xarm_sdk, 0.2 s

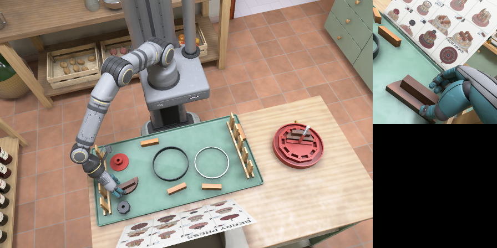R 499 -269 43, -6 25 -97, 97 24 0, 35, tips 13 16 105, 20 63 106, 6 63 105. Base. Camera 942 -51 1128, -51 8 -85, 24 97 -5
arm.set_servo_cartesian([499.0, -268.9, 43.4, 179.8, -15.0, 104.1])
arm.set_gripper_position(366)
arm.move_thumb(12.6, 15.8, 104.7)
arm.move_index(20.3, 63.3, 105.7)
arm.move_middle(5.6, 62.9, 105.1)
base.move(0.0, 0.0, 0.0)

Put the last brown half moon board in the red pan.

arm.set_servo_cartesian([499.1, -268.8, 43.6, 179.8, -14.9, 104.1])
arm.set_gripper_position(338)
arm.move_thumb(12.7, 18.6, 104.7)
arm.move_index(20.2, 60.4, 105.7)
arm.move_middle(5.6, 60.4, 105.1)
base.move(0.0, -0.1, 0.0)
